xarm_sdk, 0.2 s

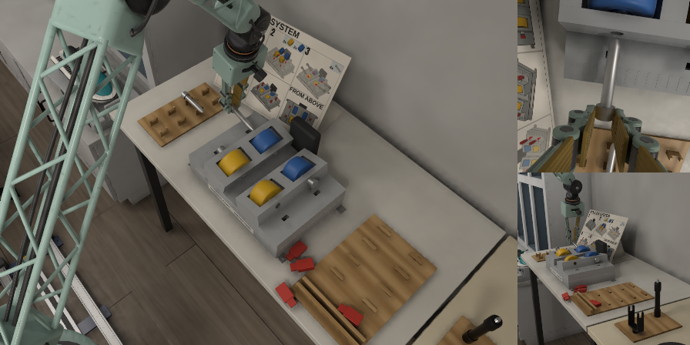R 791 381 133, 0 21 -98, -100 0 -1, 24. Camera 230 -343 1092, 39 41 -82, 75 -66 2
arm.set_servo_cartesian([790.5, 381.0, 132.8, -179.7, 11.9, -89.8])
arm.set_gripper_position(117)

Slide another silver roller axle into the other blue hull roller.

arm.set_servo_cartesian([791.0, 369.3, 130.8, -179.7, 11.9, -89.7])
arm.set_gripper_position(69)
